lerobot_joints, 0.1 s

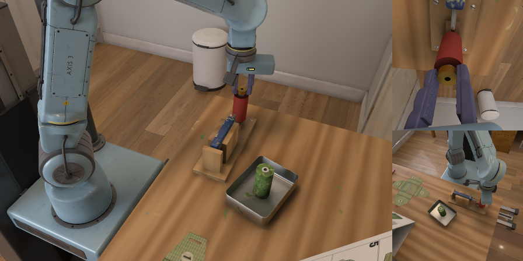R joints -44 11 0 106 -21 74 -86, 362 292 940, 0 0 -100, -95 -33 0, 23. Torso joints 346. Camera 559 -365 1419, -32 67 -67, 91 42 -1
{"j1.pos": -43.7, "j2.pos": 11.2, "j3.pos": 0.4, "j4.pos": 106.3, "j5.pos": -20.7, "j6.pos": 74.0, "j7.pos": -85.6, "grip.pos": 32, "t1.pos": 345.7}

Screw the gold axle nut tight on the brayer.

{"j1.pos": -46.5, "j2.pos": 11.6, "j3.pos": -2.1, "j4.pos": 105.7, "j5.pos": -20.7, "j6.pos": 74.5, "j7.pos": -60.5, "grip.pos": 0, "t1.pos": 345.7}
